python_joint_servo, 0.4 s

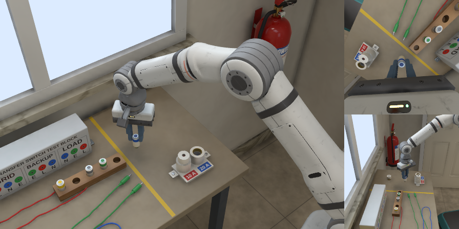R joints -2 43 82 0 55 61, 684 19 131, 0 0 -100, 86 50 0, 20. Torso joints 563. Camera 93 595 1047, 44 -55 -71, -78 -62 0
arm.servo_j([-0.030, 0.754, 1.437, 0.005, 0.954, 1.069])
arm.gripper.move(0.020)
torso.move(0.563)

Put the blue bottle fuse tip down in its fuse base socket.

arm.servo_j([0.060, 0.628, 1.671, 0.001, 0.847, 0.662])
arm.gripper.move(0.000)
